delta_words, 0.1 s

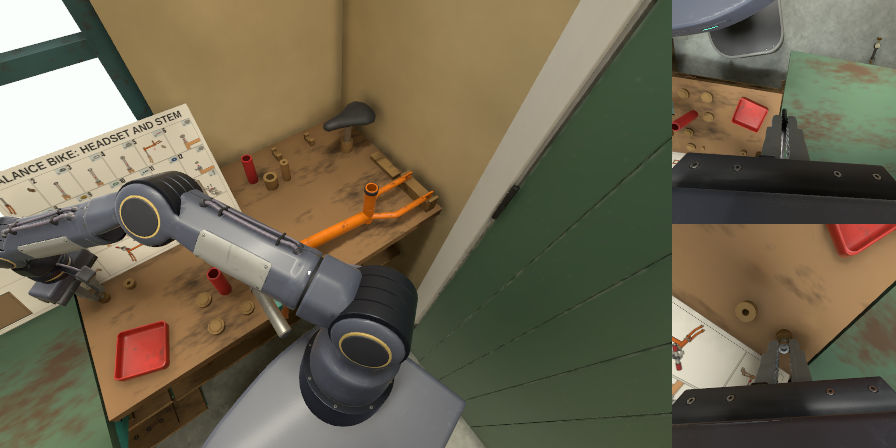R -543 692 271, 0 100 0, -18 0 -98, 12. L -411 431 -12, 0 100 0, -78 0 -63, 5. Base. Camera 1512, 0 83 55, 100 0 0

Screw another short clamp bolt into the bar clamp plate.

R right 1 up 11 tipaway 0 close 12 L right 0 close 5 B500500500
